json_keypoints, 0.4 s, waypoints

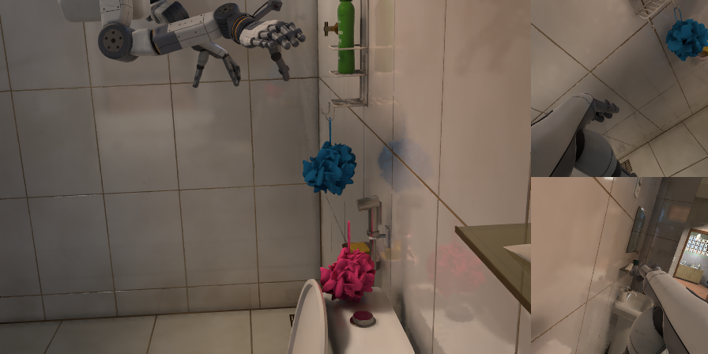R 447 -459 490, 54 -39 -74, 10 -85 52, 96, tips 16 -36 106, 21 130 107, 4 130 108, -13 131 105, -30 124 85. L 263 119 386, 0 0 -100, -100 0 0, 96, tips 15 12 123, 21 -106 124, 4 -106 125, -13 -107 122, -28 -104 102. Camera 338 -1730 627, 3 96 -28, 100 -4 -4
{"right": {"points": [382.5, -411.8, 579.7, 441.1, -410.0, 460.0, 453.3, -508.1, 520.7], "thumb": [15.5, -36.4, 106.1], "index": [21.1, 130.0, 106.8], "middle": [3.8, 130.1, 107.9], "ring": [-12.7, 131.1, 104.7], "little": [-30.5, 123.9, 84.9]}, "left": {"points": [262.6, 118.5, 506.2, 204.6, 118.5, 386.2, 320.6, 118.6, 386.2], "thumb": [15.0, 12.0, 123.1], "index": [21.1, -105.6, 124.2], "middle": [4.0, -106.2, 125.3], "ring": [-12.6, -106.9, 121.5], "little": [-28.2, -104.4, 102.2]}}

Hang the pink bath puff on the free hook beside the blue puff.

{"right": {"points": [392.5, -417.2, 571.8, 475.8, -428.7, 468.4, 466.9, -522.0, 536.7], "thumb": [15.5, -36.5, 106.0], "index": [21.1, 130.1, 106.7], "middle": [3.8, 130.2, 107.9], "ring": [-12.6, 131.1, 104.6], "little": [-30.9, 124.9, 83.3]}, "left": {"points": [262.6, 117.9, 506.3, 204.5, 118.0, 386.3, 320.5, 118.0, 386.3]}}
